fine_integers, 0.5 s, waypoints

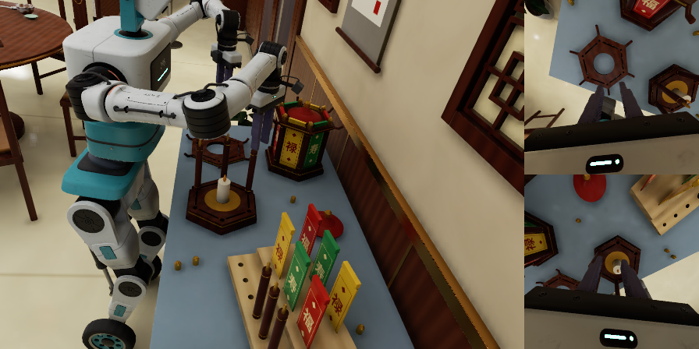R 456 -78 285, 3 0 -100, -50 -86 -1, 42. L 299 250 274, 0 0 -100, 64 -77 0, 35. Base. Camera 431 -1027 834, 4 82 -57, 99 5 15
45600,-7812,28516,-30288,8173,-411,4166,29926,24998,27365,-29548,-10634,-18,3524,0,0,0

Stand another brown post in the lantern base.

49089,-27382,27716,-30069,10003,-1975,4166,29934,24982,27349,-29534,-10627,-21,3524,0,-7,1
